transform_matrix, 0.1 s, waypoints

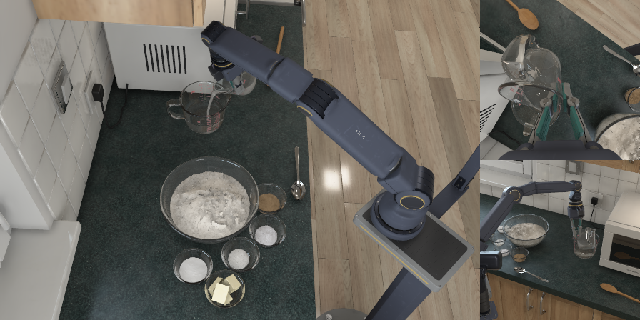R 633 67 181, -3 -33 -95, -99 16 -2, 8. Camera -53 741 1182, 41 -42 -81, -68 -74 4
matrix: -0.157 -0.987 -0.033 0.633 -0.932 0.159 -0.325 0.067 0.326 -0.020 -0.945 0.181; gripper: 0.008

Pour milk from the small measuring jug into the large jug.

matrix: -0.153 -0.988 -0.036 0.633 -0.910 0.155 -0.385 0.070 0.386 -0.026 -0.922 0.180; gripper: 0.000
